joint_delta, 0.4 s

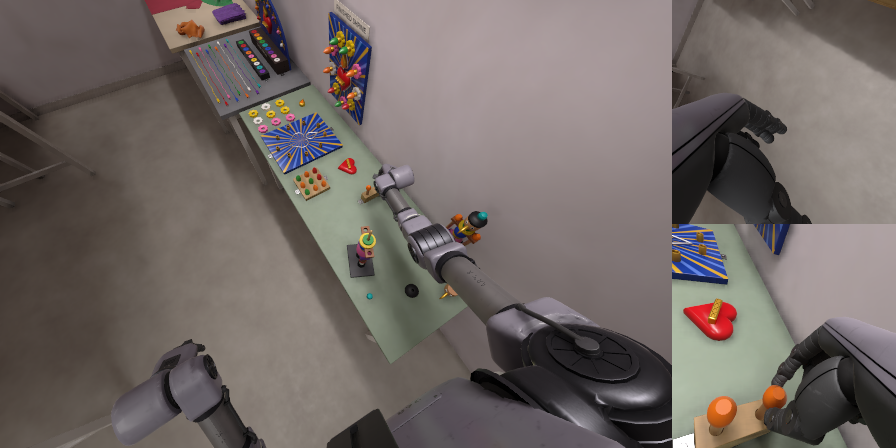R joints 36 15 33 3 -33 35, 631 -467 102, 12 17 -98, 79 -62 -1, 9, tips 15 29 125, 22 62 126, 5 43 74, -11 40 66, -27 38 59. L joints -15 3 140 -10 -108 -12, 276 329 274, -34 28 -90, -93 1 36, 96, tips 15 12 123, 26 -105 124, 5 -106 125, -16 -106 122, -40 -102 103. Torso joints 625. Base. Head -28 66. Camera 213 -28 935, 36 -19 -91, -47 -88 0

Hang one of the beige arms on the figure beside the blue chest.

R472507588507439504491t502518494i499484494m500500495r500500495l500500496 L500499500500500500500t500500500 B500500500
